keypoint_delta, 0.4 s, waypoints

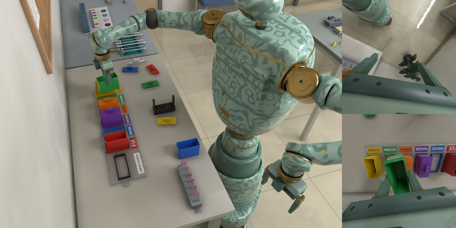R -299 859 1081, 1 100 -1, 48 -1 -88, 43. L 352 862 480, -1 100 0, 53 1 -85, 110. Base. Camera 1039, 0 71 70, 100 0 0

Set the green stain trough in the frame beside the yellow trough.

R470577534512500501485501499 L500500500 B500500500
